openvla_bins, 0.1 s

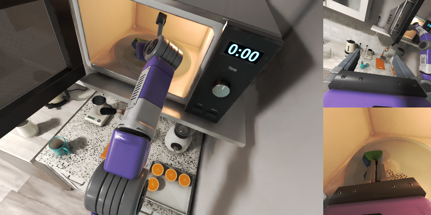R -58 -216 564, -29 -41 87, 96 -7 28, 7. L -607 233 154, 34 -63 70, 94 28 -21, 94. Camera 959, 18 -62 -76

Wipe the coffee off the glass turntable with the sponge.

136 133 126 125 132 134 13 128 128 128 128 128 128 255
